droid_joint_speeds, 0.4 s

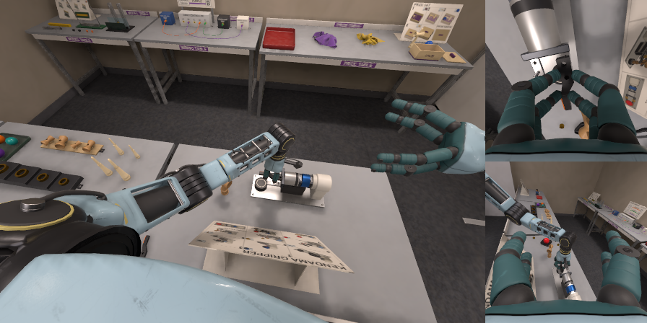R joints 20 44 0 113 116 -74 30, 456 -150 1349, 17 96 -20, 97 -13 21, 112, tips 19 -66 131, 19 66 131, -19 66 131, -19 -66 131. L joints 41 1 -42 61 26 -92 35, 527 55 979, 1 0 -100, -100 1 -1, 12, tips 18 14 131, 19 -14 131, -19 -13 131, -19 9 130. Torso joints 918. Base. Camera 123 25 1608, 55 21 -81, 36 -93 0

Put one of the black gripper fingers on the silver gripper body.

[0.00, 0.00, 0.00, 0.00, 0.00, 0.00, 0.00, 0.00, 0.000, 0.000, 0.000, 0.000, 0.000, 0.000, 0.000, 0.000, 0.000, 0.000, 0.000, 0.000, -0.01, 0.00, 0.00, -0.02, 0.00, 0.03, -0.01, 1.00, 0.000, 0.000, 0.000, 0.000, 0.000, 0.000, 0.000, 0.000, 0.000, 0.000, 0.000, 0.000, 0.000, 0.000, 0.000, 0.000]
